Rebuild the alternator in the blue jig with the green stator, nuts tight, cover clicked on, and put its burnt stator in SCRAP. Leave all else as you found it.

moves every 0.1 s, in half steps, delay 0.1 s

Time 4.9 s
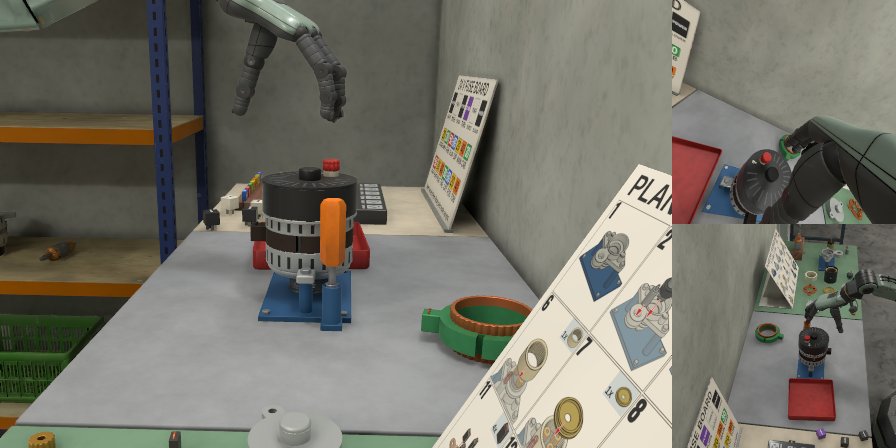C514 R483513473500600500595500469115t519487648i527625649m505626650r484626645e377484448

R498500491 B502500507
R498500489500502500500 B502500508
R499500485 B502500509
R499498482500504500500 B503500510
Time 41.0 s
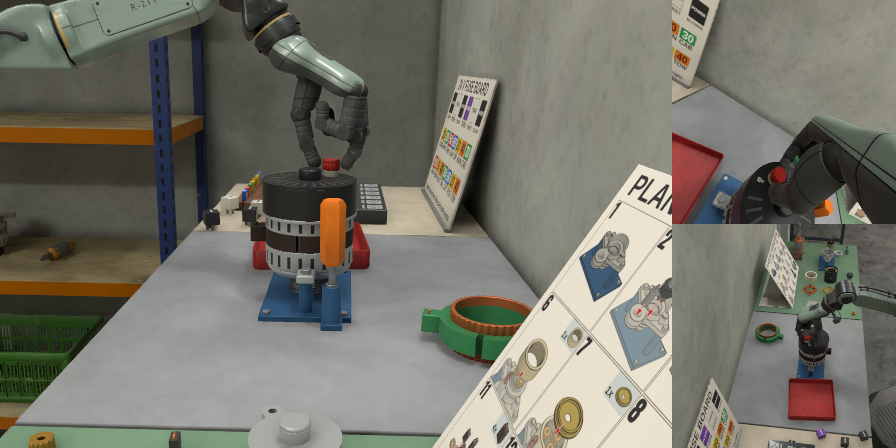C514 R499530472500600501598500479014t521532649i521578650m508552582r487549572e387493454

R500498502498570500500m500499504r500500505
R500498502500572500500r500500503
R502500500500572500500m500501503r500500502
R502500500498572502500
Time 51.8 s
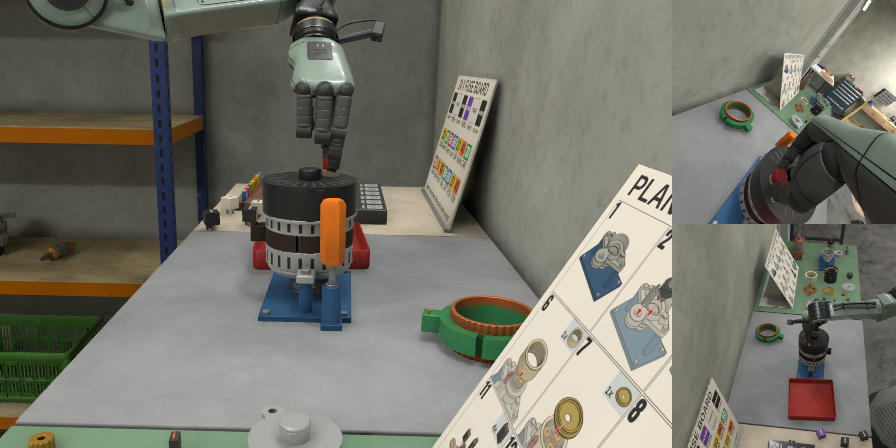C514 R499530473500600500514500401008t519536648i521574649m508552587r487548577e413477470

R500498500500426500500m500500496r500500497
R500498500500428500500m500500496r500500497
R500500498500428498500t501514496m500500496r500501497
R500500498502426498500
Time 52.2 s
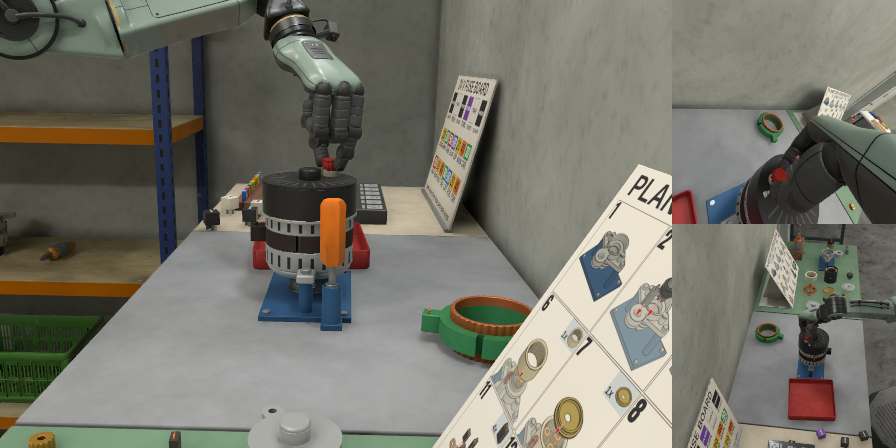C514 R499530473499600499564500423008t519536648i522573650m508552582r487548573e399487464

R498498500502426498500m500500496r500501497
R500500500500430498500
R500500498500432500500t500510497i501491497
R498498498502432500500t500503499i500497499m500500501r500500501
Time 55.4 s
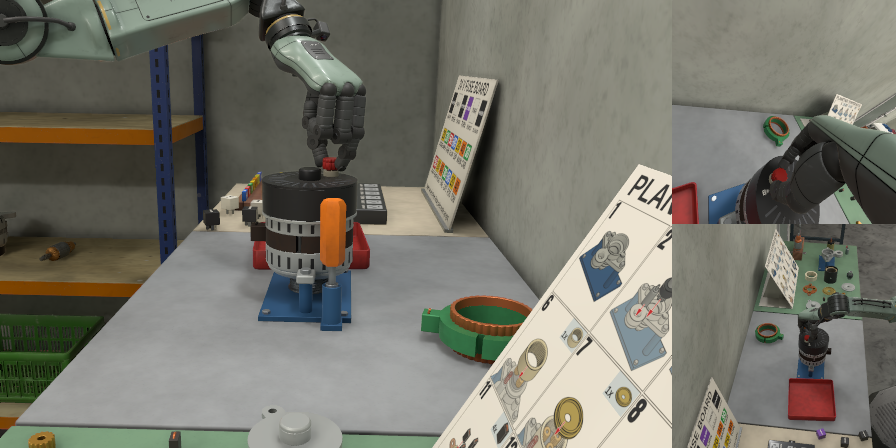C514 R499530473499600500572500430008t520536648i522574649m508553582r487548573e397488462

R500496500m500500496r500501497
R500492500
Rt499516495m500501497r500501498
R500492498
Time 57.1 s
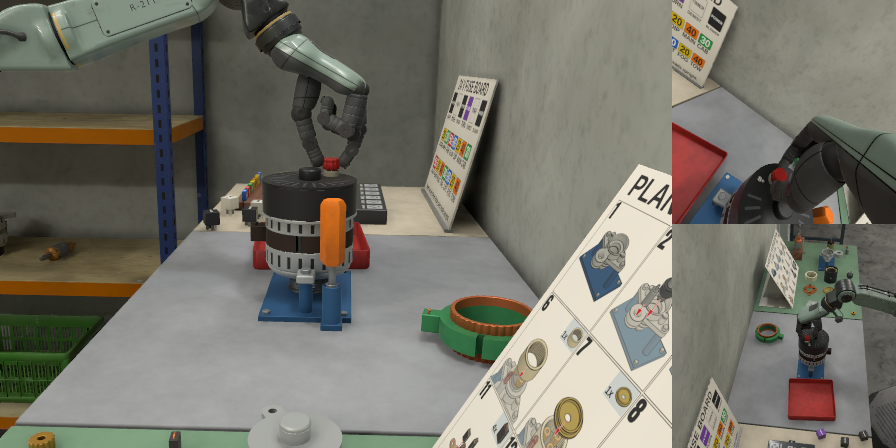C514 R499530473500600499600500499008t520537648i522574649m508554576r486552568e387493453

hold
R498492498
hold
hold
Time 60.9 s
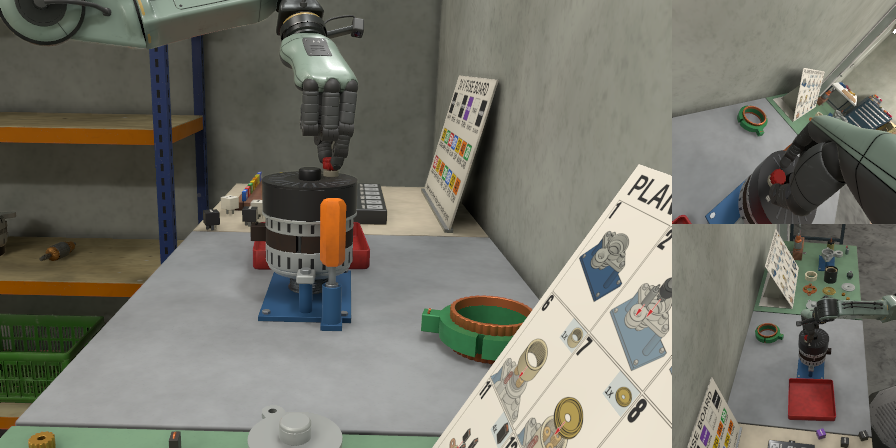C514 R499529473501600501524500403015t519533649i520580650m508553589r487549580e406482468

R500504500500544502500t500505500i500496500
R500506498500512502500t501500500i500501500
R500504498500470500500t501504499i500496499m500500499r500500499
R498504498500436500500t502510497i502490497m500500496r500500496
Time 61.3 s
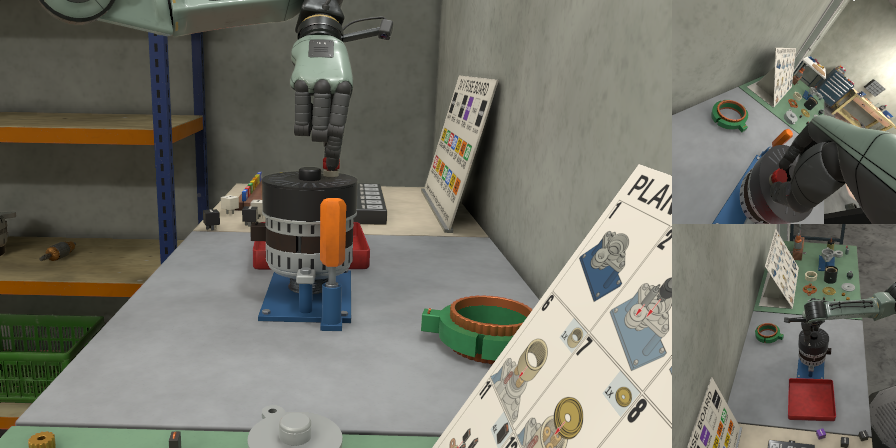C514 R499530473500600500502500400011t518535649i521577650m508552590r487549580e415475471

R498502498500420500500t503517495i503484495
R498502498500418500500t501516495m500500496r500500496
R498502498500418500500m500500496r500500497
R498502498498424498500t500516496m500500496r500500497
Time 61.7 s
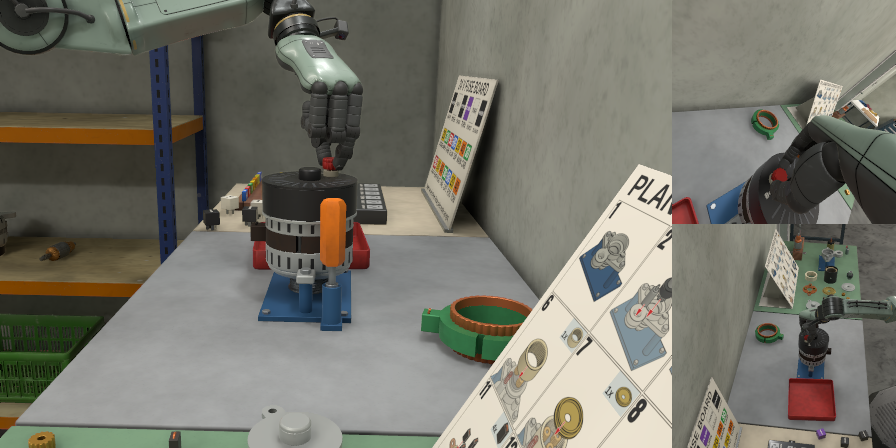C514 R499530473499600500556501417007t520537648i522574649m508553585r487549575e402485465

R498500498498452498500m500500496r500501497
R498498498500482498500m500500496r500501497
R500496498
R500494498m500500497r500501497
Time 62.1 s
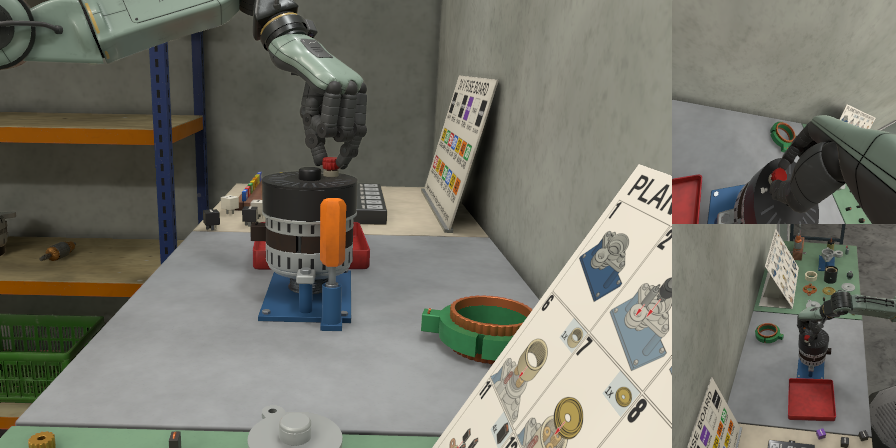C514 R499530473500600500577500437007t520537648i522574649m508553580r487550571e394490460

hold
Rm500501497r500501498
hold
hold
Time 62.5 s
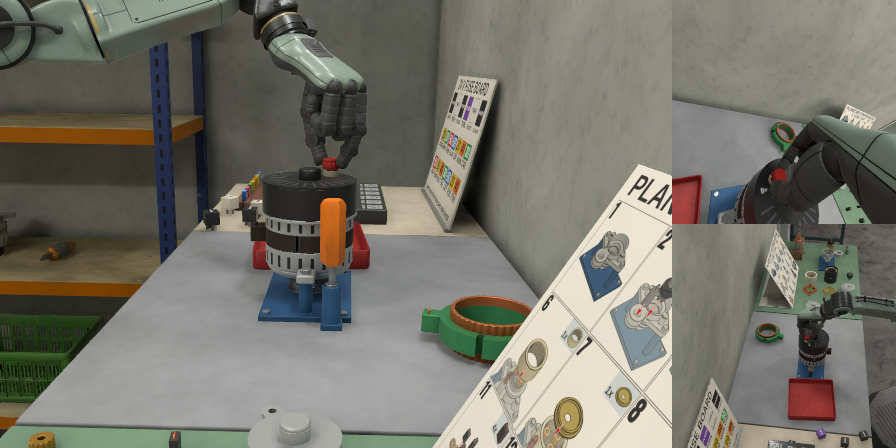C514 R499530473500600500577500437008t520537648i522574649m508553576r487551568e393490460

R500496498500484500500
R500496498500472500500
R498498498498468500500
R498498498498464498500
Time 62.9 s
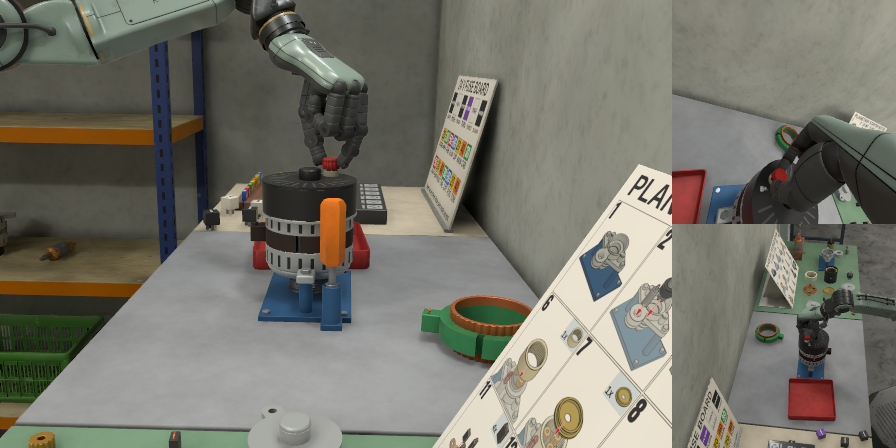C514 R499530473499600500585501447008t520537648i522574649m508554576r487551568e392491459

R498500498500452498500
R500498498500440500500
R501498496500434500500
R501498496500438498500
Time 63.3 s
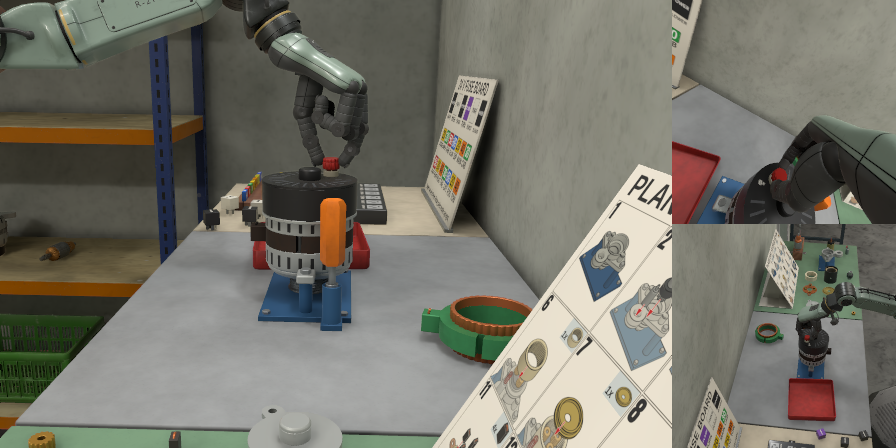C514 R499530473499600500598501483008t520537648i522574649m508554576r487551568e388493455

R498496498500460498500
R498494498
hold
hold
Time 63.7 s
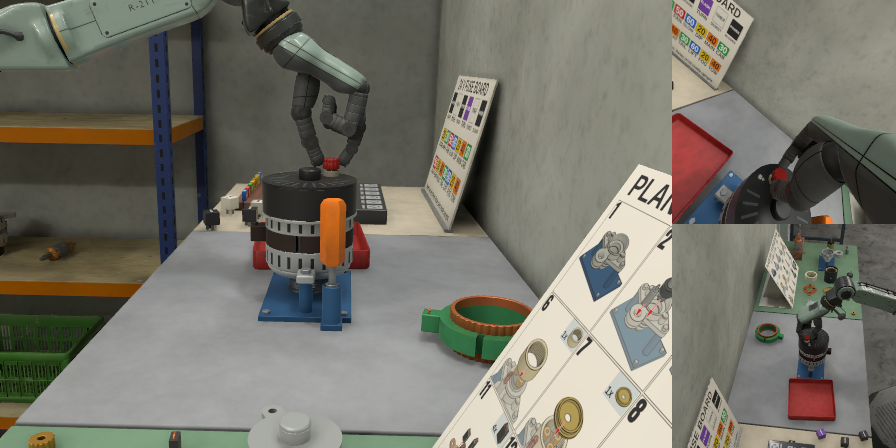C514 R499530473500600500600500506008t520538648i522575649m508554576r487551568e387493452

R498498500500500500500
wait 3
Rt500509497i501490497
Rt500501500i500498500
Rt500499500i500501500
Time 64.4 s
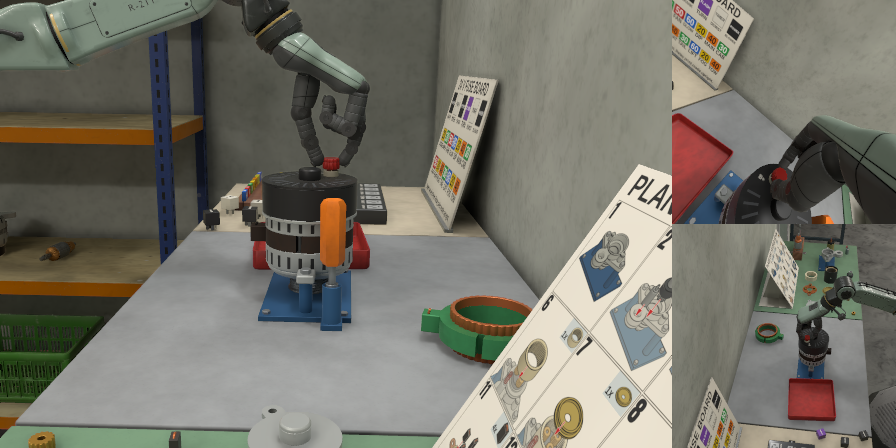C514 R499529473500600500600500506008t520538648i521576650m508554576r487551568e387493452

hold
Rt500499500
R500500500i500500499
Rt500498500i500501500
Ri500502500
R500498498500510500500i500501500
R500498498500534500500t500498500m500499505r500499504
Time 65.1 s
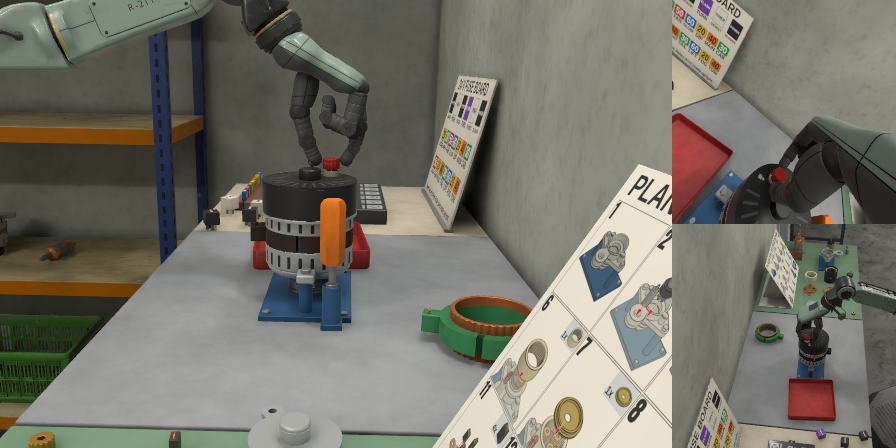C514 R499529473500600500600500505013t520535648i521579650m508554576r487551568e387493452

R500496500500556500500i499500500m500499507r500498507
R500498500500566500500t500498500i499501500m500500507r500497508
R502498502500570500500m500500504r500499506
R502500502498572500500m500500503r500500504
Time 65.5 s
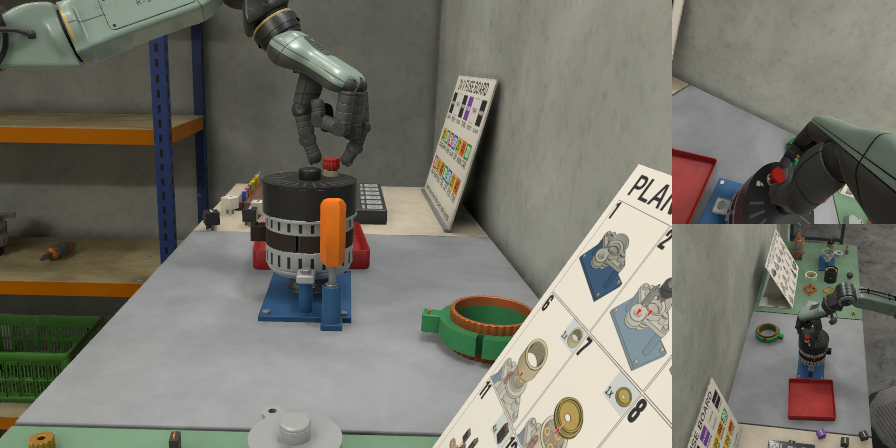C514 R499529473500600501593501464015t520533648i521580650m508553583r487548576e388492455

R502500500498572500500m500500503r500500503
R500500500500572500500
R500500502500572502500m499500503r500500501
R500500502498572502500
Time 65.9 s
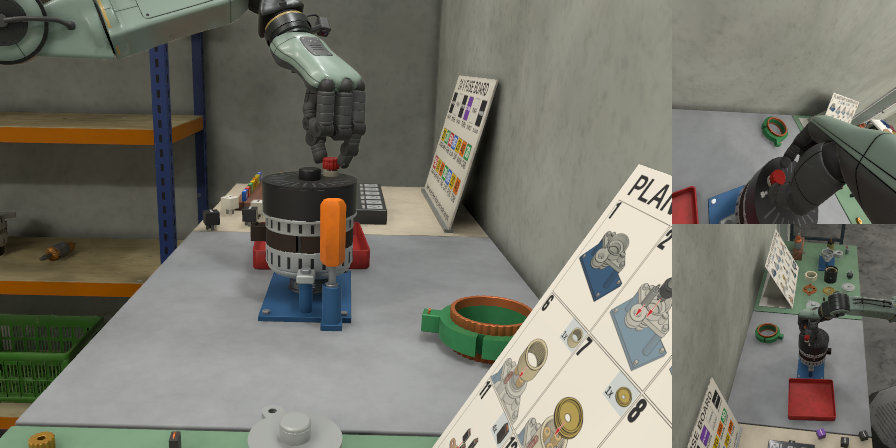C514 R499529473501600501560500420015t520532648i521580650m508553586r487548579e397488462

R500500502498572502500t500501500m500500503
R500500500500572502500t500504500i500497500m500500502
R500500500500566502500
R500502500500542502500t500504500
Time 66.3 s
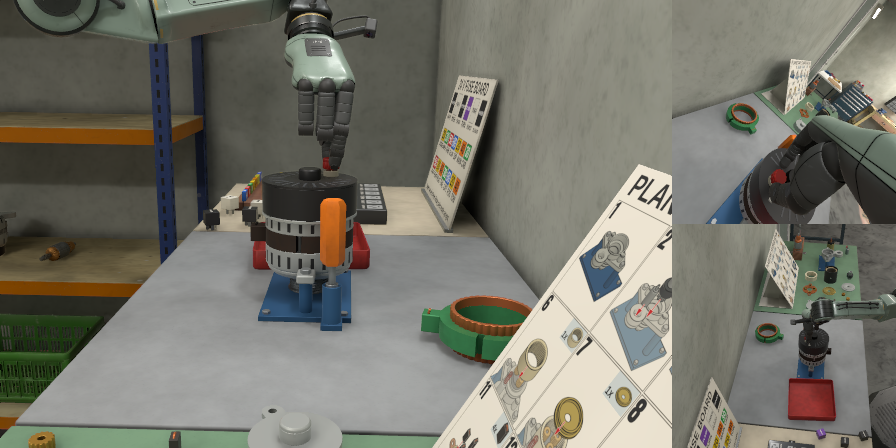C514 R499529473501600500510500401013t520534648i521579650m508552589r487548580e410479470

R500506498500508502500t500498500i500497500
R500506498500466500500
R498504498500434500500i500497500
R498500500500420500500t501503500i500499500
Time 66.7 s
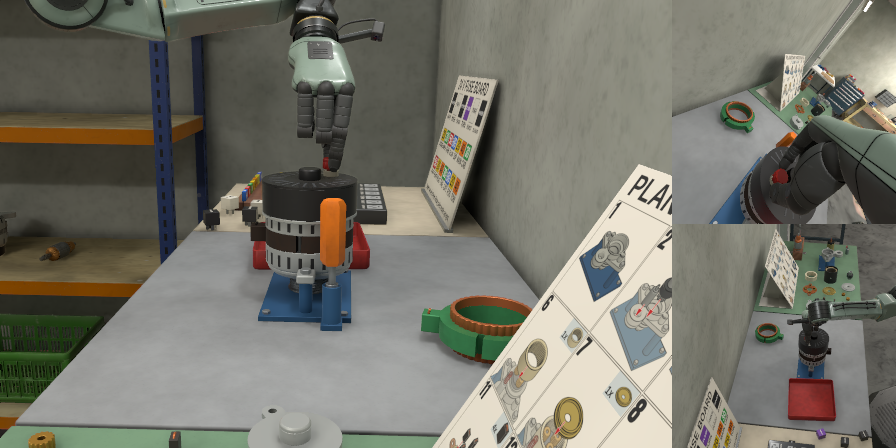C514 R499530473500600500516500401012t519533649i521576650m508552589r487548580e413477470

R498498500500418500500t501510498i501495498m500500498r500500498
R498500500500420500500t501516496i502488496m500500496r500500496
R500500500500428498500t500518495i502485495
R500498500500456498500m500500496r500500496
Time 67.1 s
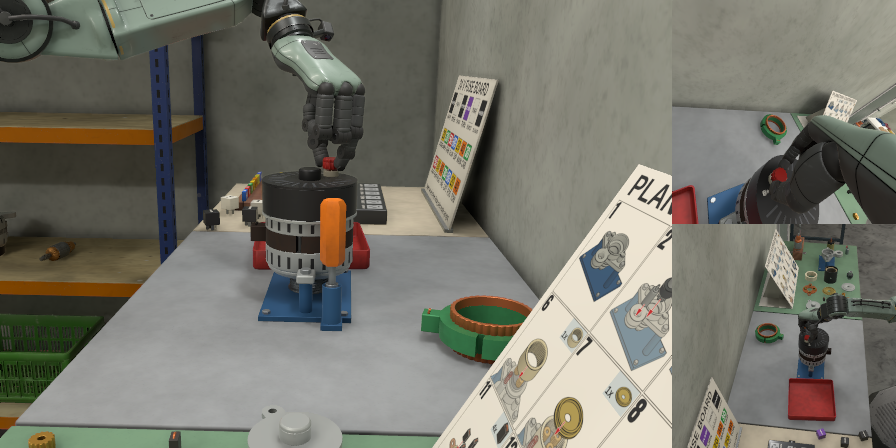C514 R499530473499600500569500427008t521536648i521574649m508553587r487548577e398488463

R500496498m500500496r500500497
R500494498m500500496r500500497
R500492500500498500500m500500496r500501497
hold
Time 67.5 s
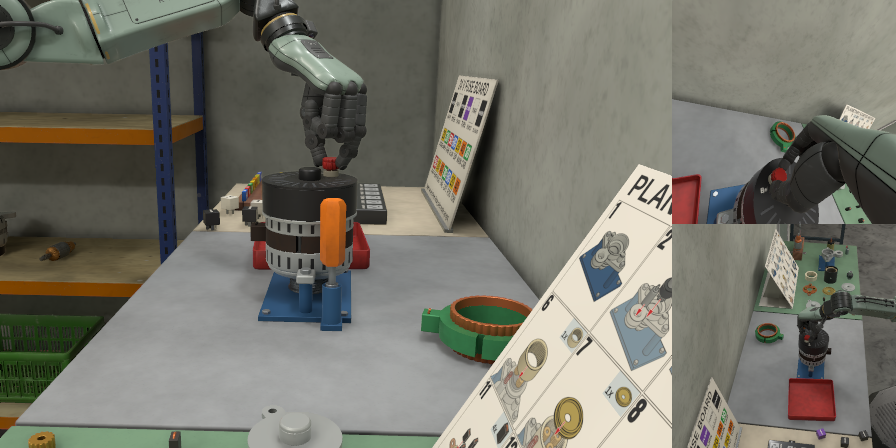C514 R499530473500600500577500437008t520537648i521574649m508553582r487548573e393490460

Rt501516495m500500496r500501497
hold
Rm500501497r500501497
R500494498500498500500
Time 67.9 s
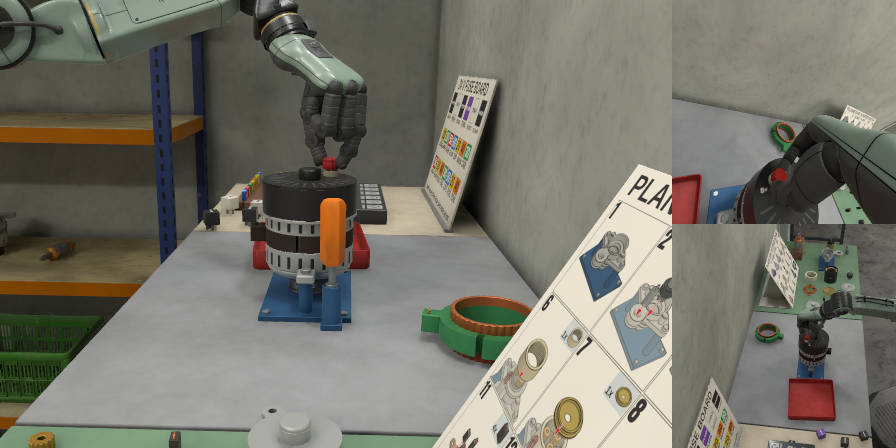C514 R499530473500600500578500437008t520537648i521574649m508553577r487550569e393490460

R498494498500486498500
R498496498500474498500r500501499
R500496498500468500500
R500496498502464500500
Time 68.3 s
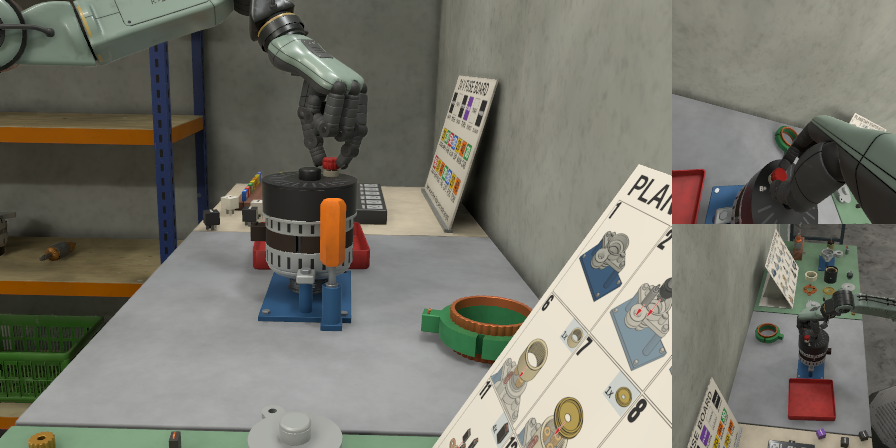C514 R499530473500600500585500448008t521537648i521574649m508554576r487551567e391491459

R500498498502452500500
R498498498500440500500
R498496500500434498500
R498496498502440498500
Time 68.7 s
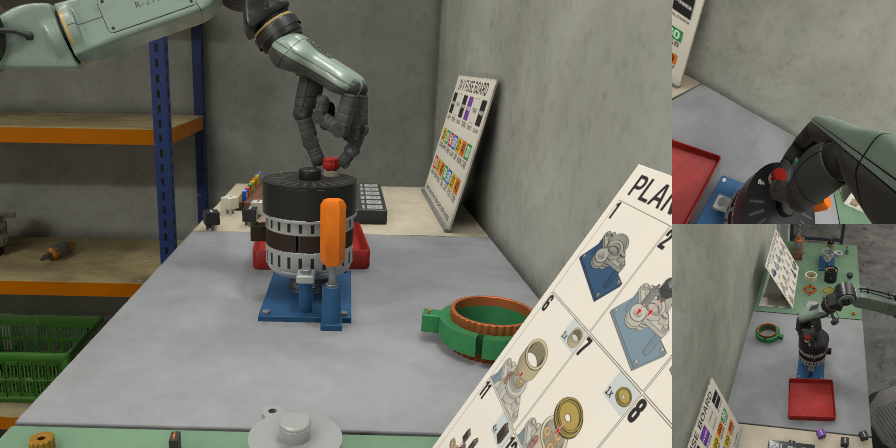C514 R499530473500600499599500484008t521537648i521574649m508554576r487551567e388493455

R498494498502464500500
hold
R498492500
hold
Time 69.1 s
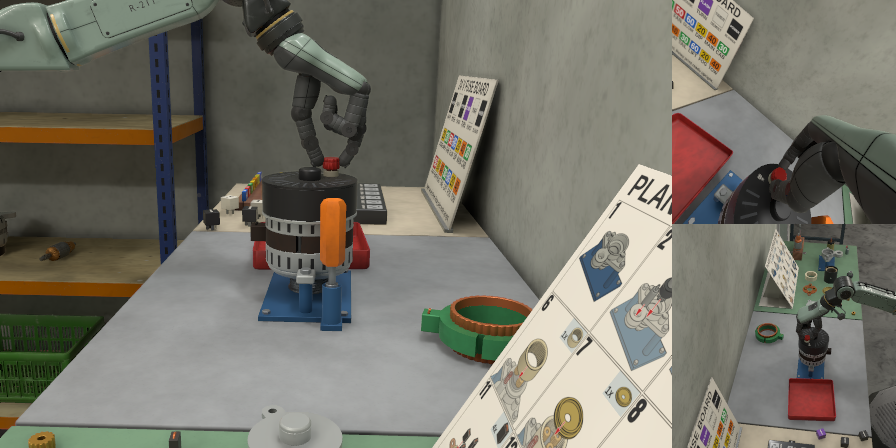C514 R499530473499600500600501506008t521537648i521574649m508554576r487551567e387493452

hold
R498498500
Rt499515495
hold
hold
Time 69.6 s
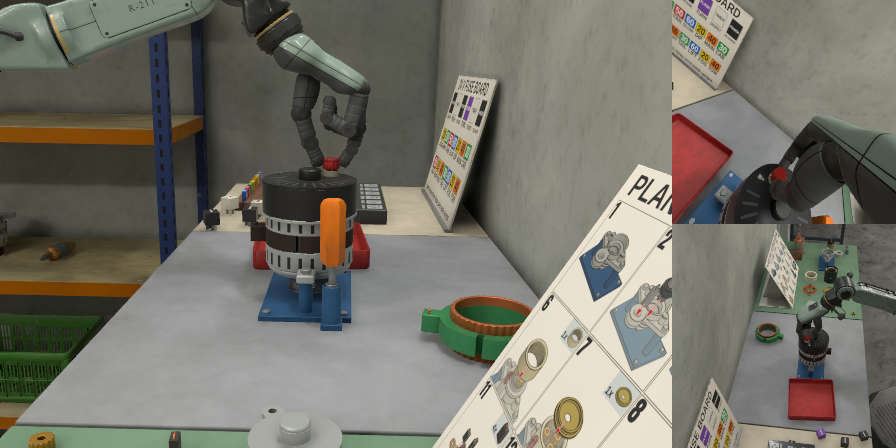C514 R499530473500600500600500506008t521537648i521575649m508554576r487551567e387493452

R500500500
hold
R498498500
hold
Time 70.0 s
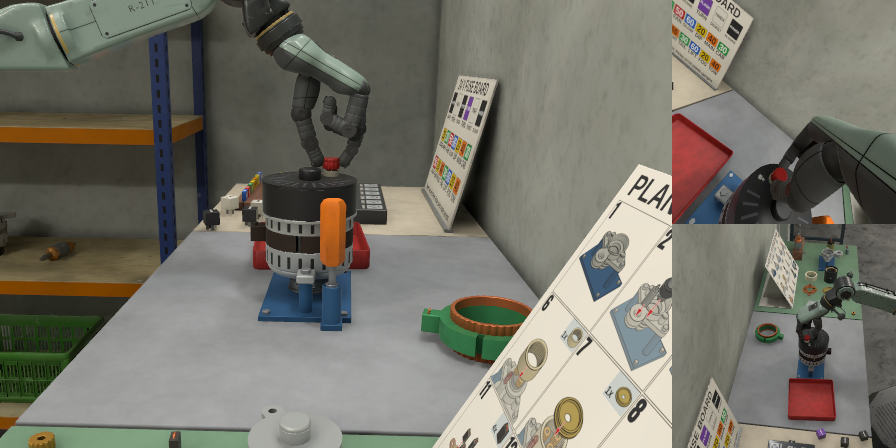C514 R499530473500600500600500506008t520537648i521574649m508554576r487551567e387493452

R500500500
hold
hold
hold
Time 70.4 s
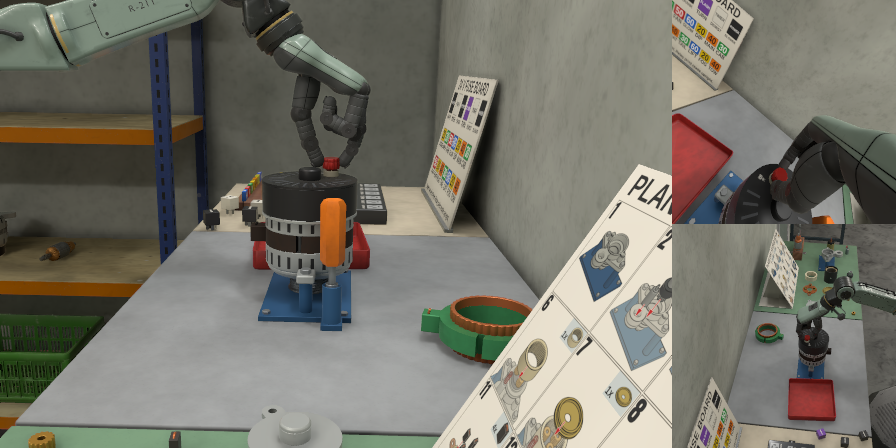C514 R499530473500600500600500506008t520537648i521574649m508554576r487551567e387493452

hold
Rt500508498i501492498
Rt500501500i500500501
Rt500499500i500501500
hold
Rt500499499i500500499
Rt500499500i500501500
Rt500499500
hold
R500498500500514500500
R500494498500540500500
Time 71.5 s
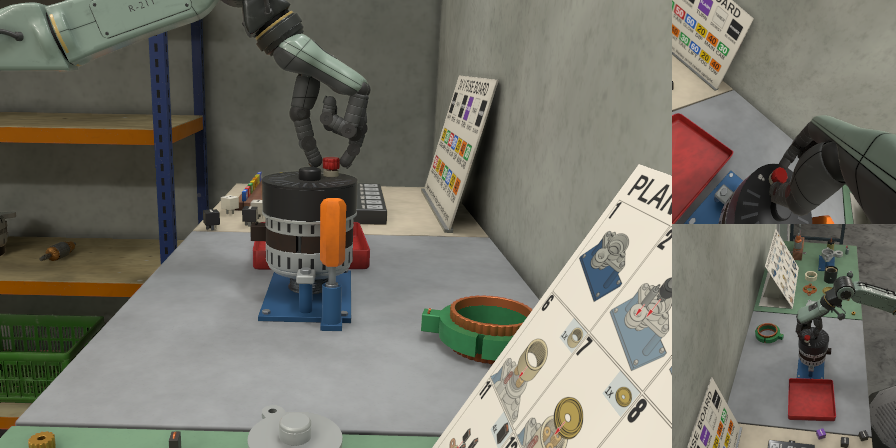C514 R499530473500600500600500506012t520534648i521577650m508554576r487551567e387493452

R500492500500560500500
R498496502498568500500t500499500i500501500m500499503r500499504
R500498500498570500500i500502500m500497505r500497507
R500500500498570500500t500498500m500499508r500498509
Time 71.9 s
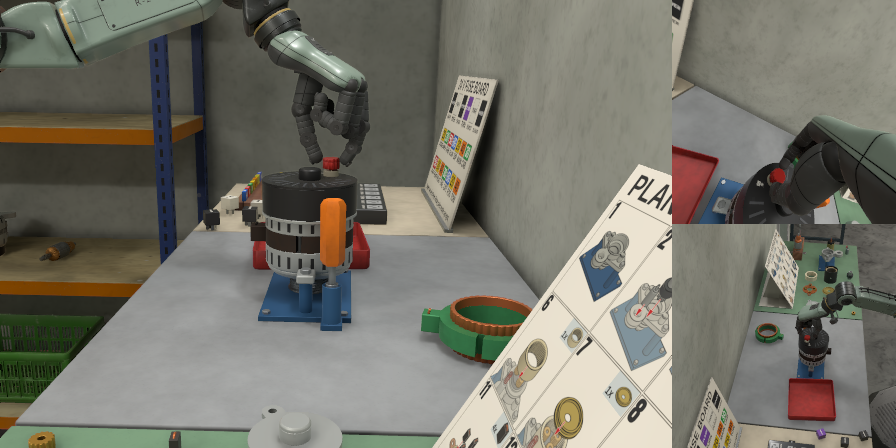C514 R499529473500600501594500467012t520534648i521577650m508553577r487551568e389492456

R500500500498572500500i499502500m500500505r500499507
R500500500500572502500t500499501m500500503r500500505
R502500502500572502500m500500503
R500500502498574502500
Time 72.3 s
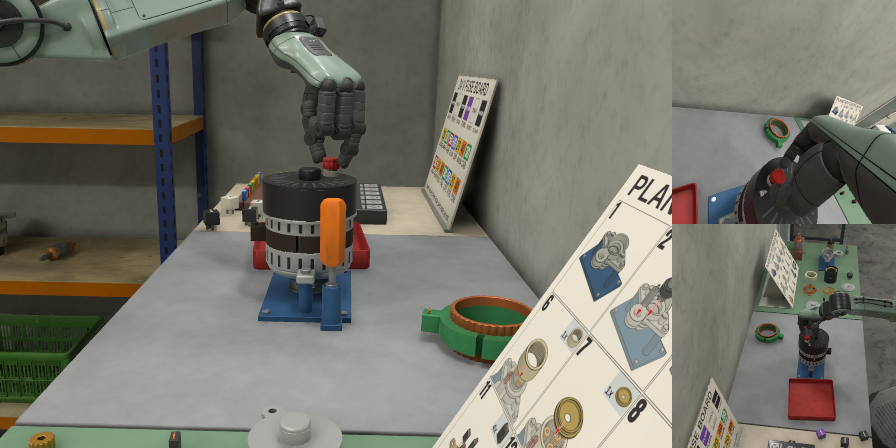C514 R499529473500600501564500423015t520532648i520580650m508552584r487549578e397488463

R500500502498574502500t500502500i500499500m500501505r500500501
R500500500500572502500t500506500i500496501
R500500500500562502500
R500504498500536502500t500501500i501495500
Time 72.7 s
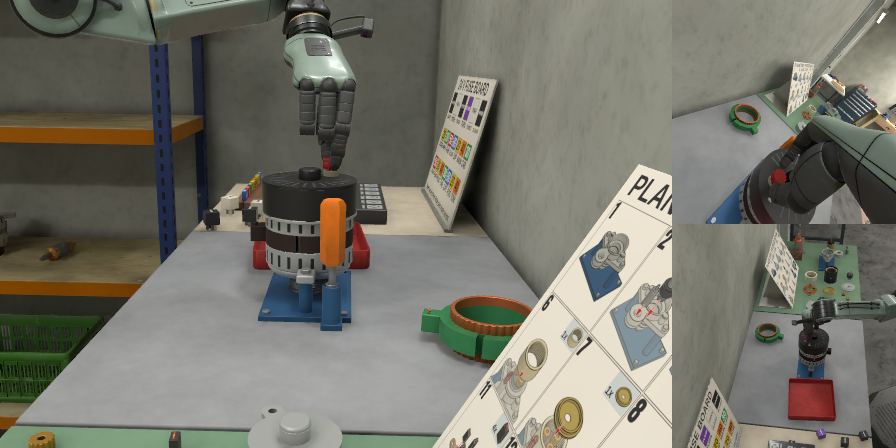C514 R499529473501600500513500401013t520534649i520580650m508552589r487549580e411478470

R500506498500500502500t501503499i501496499
R498506498500458500500t502509497i501492497m500500497r500500498
R498504498500430500500t503515496i502487496m500499496r500500496
R498502498500420500500t502518495i503485495
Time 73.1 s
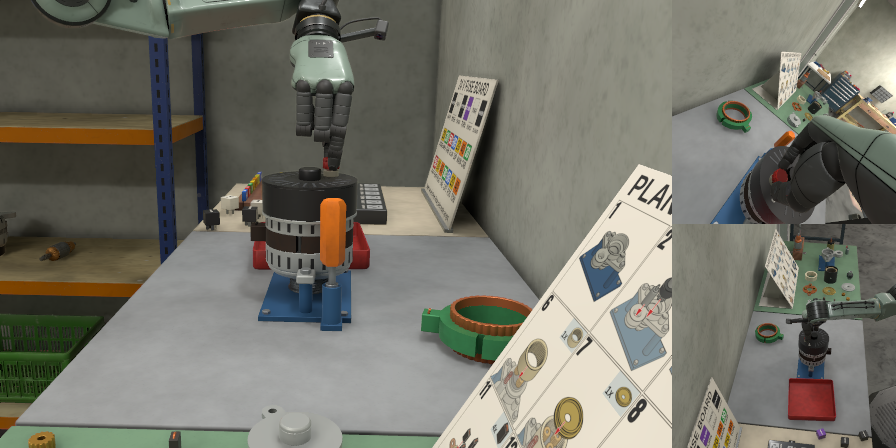C514 R499530473500600500511500401009t519536649i521575650m508552589r487549579e412478470

R500502498500418500500m500500496r500500496
R500502498500416500500t500518495i502485495m500500496r500500497
R498500498500430498500t500517495m500500496r500500497
R498500498500462498500m500500496r500501497
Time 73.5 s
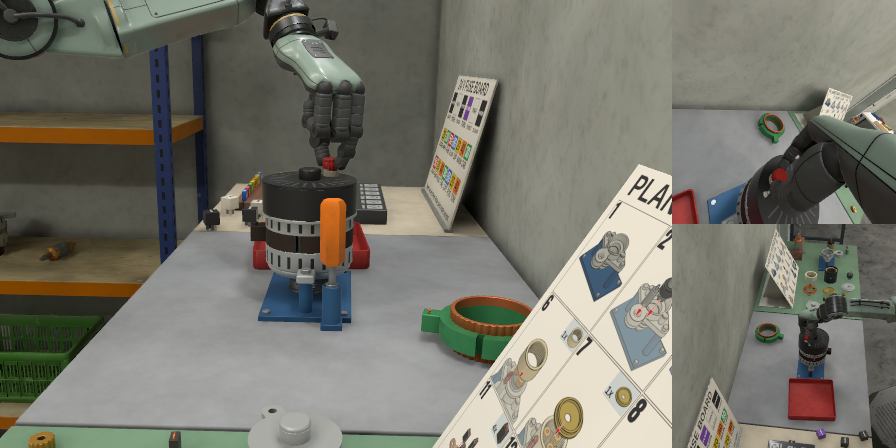C514 R499530473499600500566500425007t520537648i522574649m508552583r487549574e397488463

R498498498
R498496498m500500496r500501497
R498494498
Rm500501497r500501497
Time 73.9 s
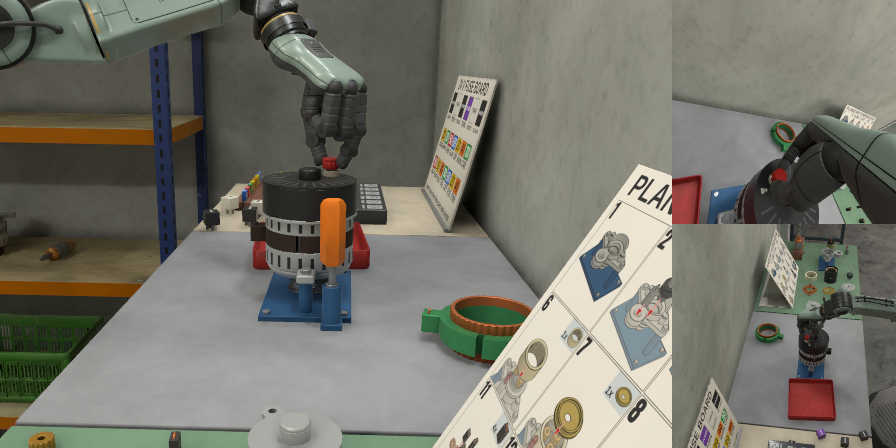C514 R499530473500600500577500437007t520537649i521574649m508552579r487550571e393490460

hold
hold
R498496498500486500500
R498496498500472500500
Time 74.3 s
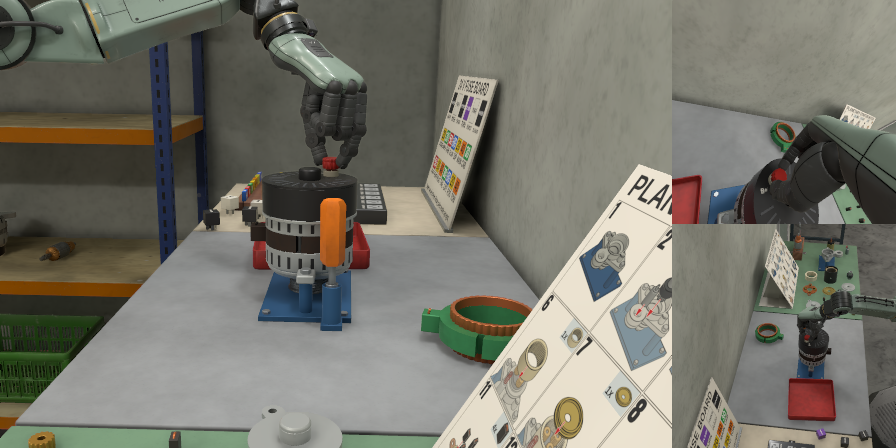C514 R499529473500600500577500437008t520537649i521574649m508553576r487551568e393490460

R498498498500466500500
R498498498500464500500
R498500498500452500500
R498500498500440498500
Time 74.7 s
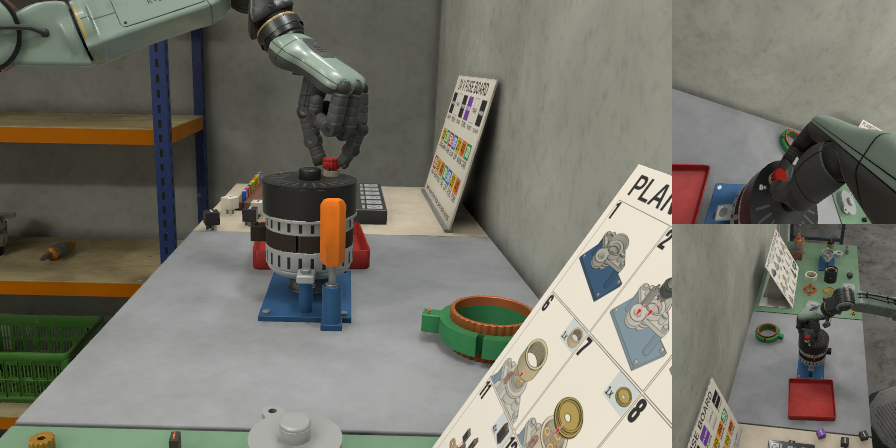C514 R499530473499600500590501456008t520537648i521574650m508553576r487551568e390492457

R498498498500434498500t499517495m500501500r500501500
R499498496500438498500
R499496496500462500500
R499494496500486500500
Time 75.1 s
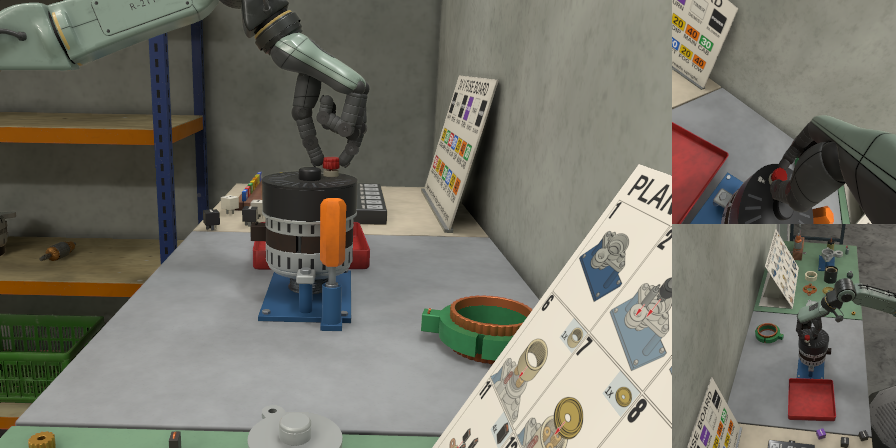C514 R499530473500600500600500500008t520537648i521575650m508554576r487551568e387493453

hold
hold
R498498500500500500500
hold
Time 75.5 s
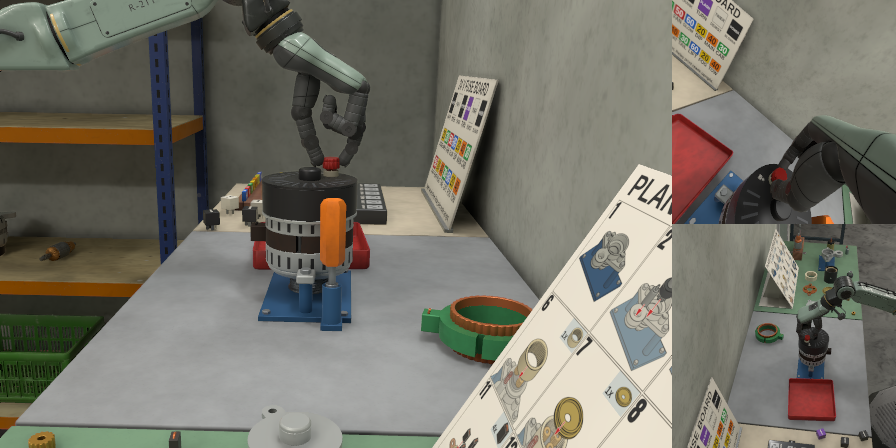C514 R499529473499600500600501506008t520538648i521575650m508554576r487552568e387493452

R498498498
hold
R500500500
hold
hold
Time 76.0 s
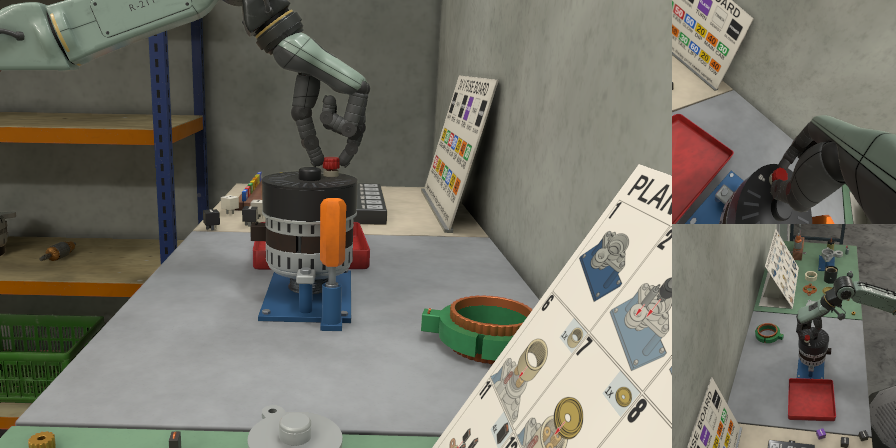C514 R499530473499600500600501506008t519538648i521575650m508554576r487552568e387493452

hold
Rt499515496
Rt499507498i501492498
Rt501500500i500501500
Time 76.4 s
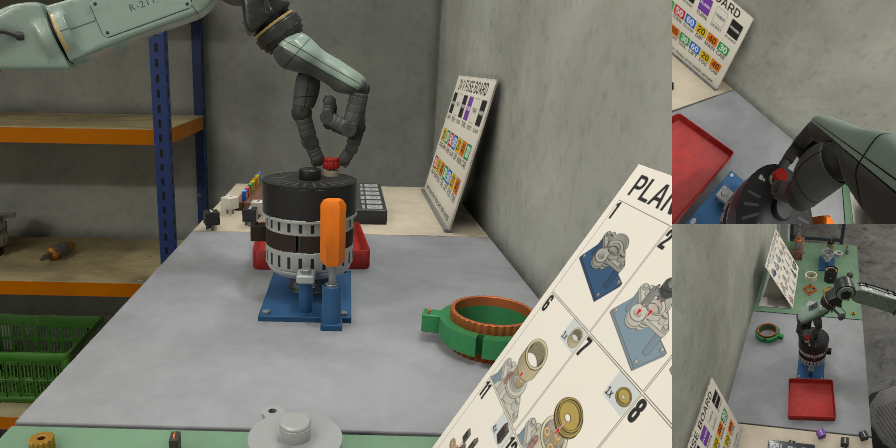C514 R499530474499600500600501506008t518538648i521575650m508554576r487552568e387493452

Rt501500500
Rt500499500
Ri500501500
Rt500499500
Rt500497500i500502500
hold
Rm500499502r500499502
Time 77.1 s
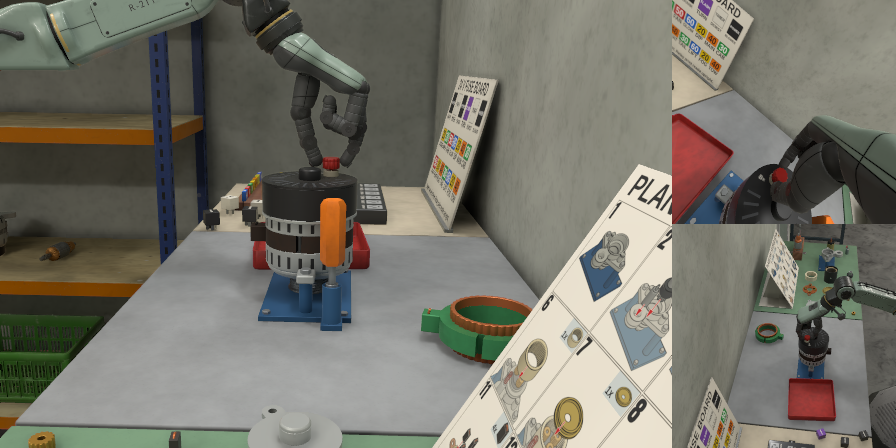C514 R499530473499600500600501506012t519535649i521578650m508554576r487552568e387493452

Rt500499500i499501500m500499507r500498506
R500498500500516498500m500498509r500497508
R500496498500544498500t501499500m499499508r500498508
R500496498500560500500m499500506
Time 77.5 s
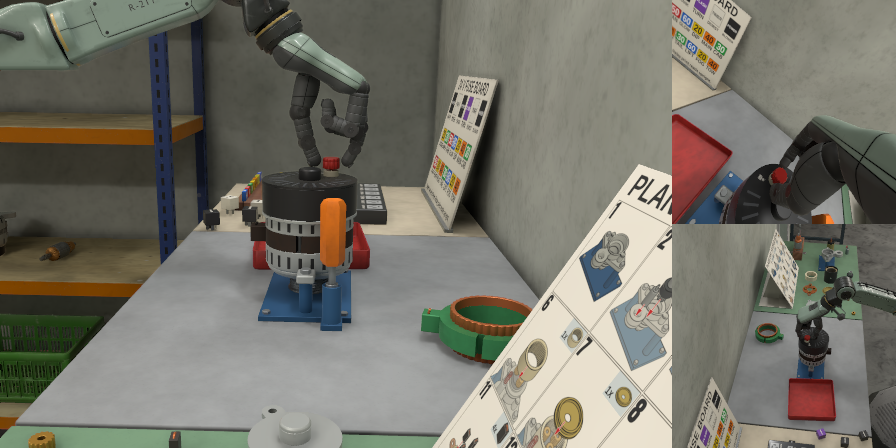C514 R499529473500600500600500501014t519533648i520580650m509552583r487549573e387493453

R500496498500566500500m500500503r500500503
R500498500498570500500m500501502r500500502
R500500502498572502500m500501502
R502500502500572502500
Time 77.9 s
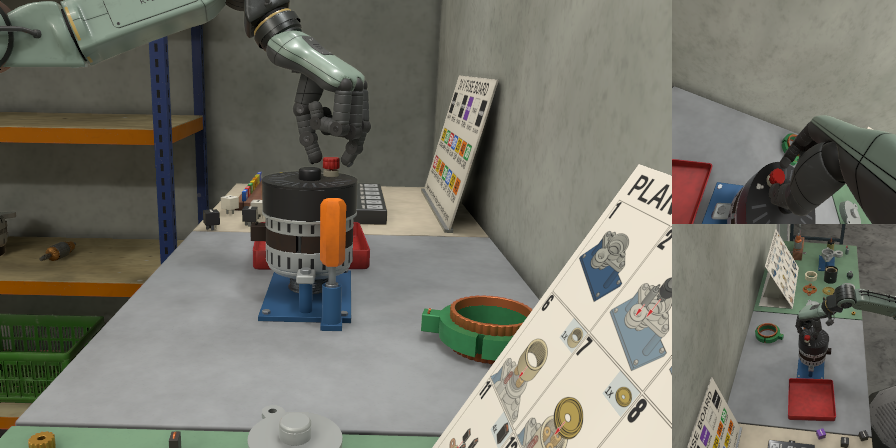C514 R499529473500600501589500454015t519532649i520580650m508552588r487548579e390492457

R500500500500572502500
R500500500498574502500
R500500500498574502500
R500500502500572502500t500503500i500497500
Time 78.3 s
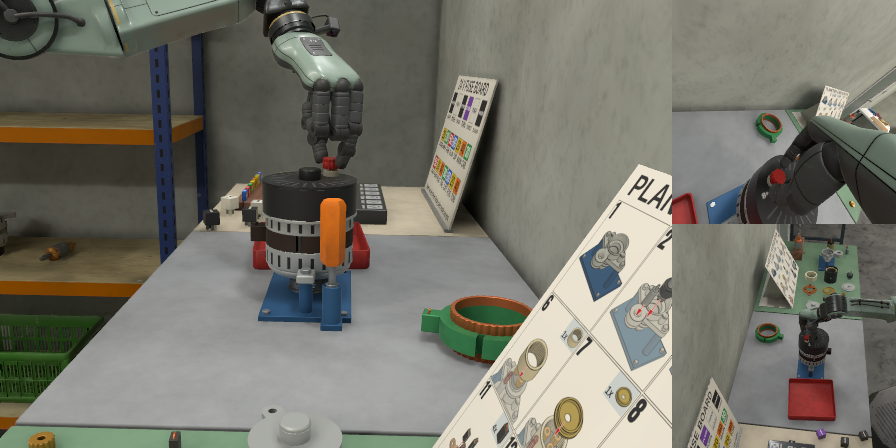C514 R499529473500600500551500414015t519532648i520580650m508553589r487548580e401486465

R500498502500572502500t500504500i501495500
R500500500500560502500t500504500
R500504498500532502500t500501500i500499500
R500506498500494502500t501506498i500495498m500500498r500500499
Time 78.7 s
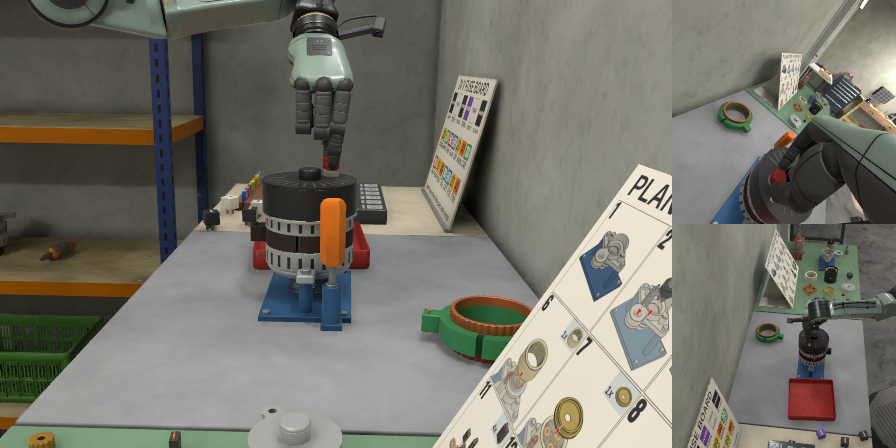C514 R499529473501600500502500400011t519535649i521576650m508553590r487548580e414476471

R500506500500454500500t502512497i501489497m500499496r500500496
R498504500500428500500t502517495i502485495
R498502498500420500500t502515496m500500496r500500496
R498502498500420500500t501516495i503485495m500500496r500500497
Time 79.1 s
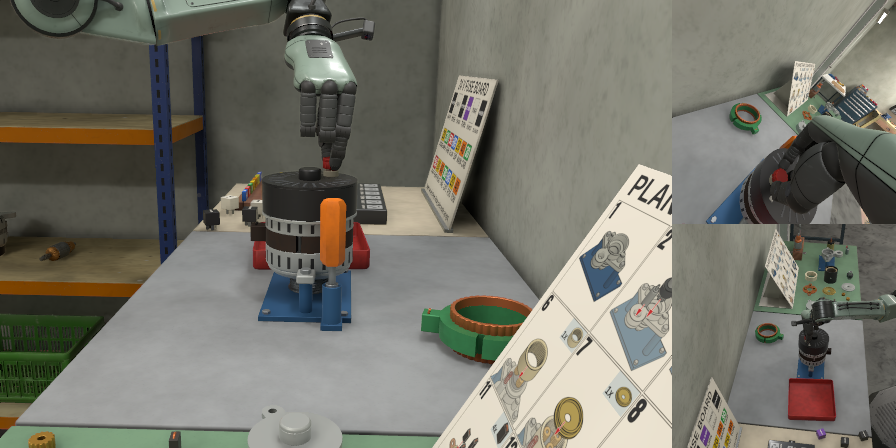C514 R499530473500600500528500404008t520537648i521574649m508552586r487548576e408481468

R498502498500418500500m500500496r500500497
R498502498500432500500m500500496r500501497
R498500498500466498500m500500496r500501497
R498498498500490498500
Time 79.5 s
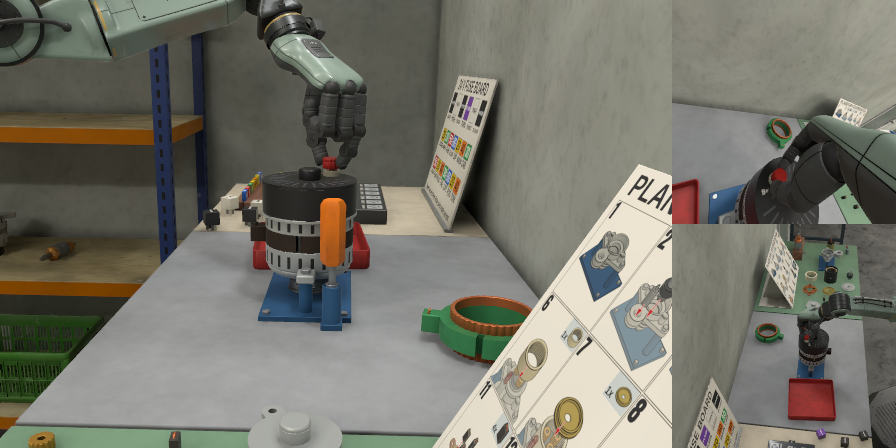C514 R499530473499600500575500434007t520537648i522574649m508552581r487549572e395489461

R500496498m500500497r500501497
R500494498
Rt499516496m500501498r500501498
hold
